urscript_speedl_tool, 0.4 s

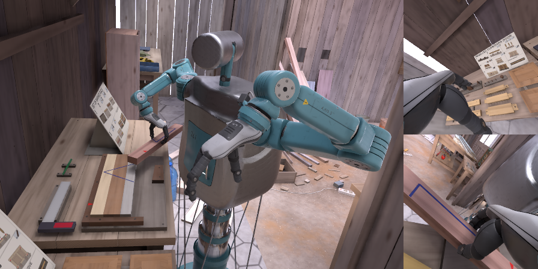R -153 668 1395, 0 100 0, 93 0 -38, 44, tips 16 18 125, 21 76 125, 4 77 125. L 59 343 531, 0 100 0, 84 0 55, 96, tips 15 12 123, 21 -106 124, 4 -106 125. Base. Camera 788, 4 41 91, 100 -9 0

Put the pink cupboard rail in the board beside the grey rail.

speedl(in_tool([-0.255, 0.075, 0.009, 0.01, 0.00, -0.61]), a=5) # right
rq_move(179) # right
set_thumb([0.000, 0.000, 0.000]) # right
set_index([0.000, 0.000, 0.000]) # right
set_middle([0.000, 0.000, 0.000]) # right
speedl(in_tool([0.000, 0.000, 0.000, 0.00, 0.00, 0.00]), a=5) # left
rq_move(0) # left
set_thumb([0.000, 0.000, 0.000]) # left
set_index([0.000, 0.000, 0.000]) # left
set_middle([0.000, 0.000, 0.000]) # left
set_base([0.000, 0.000, 0.000])
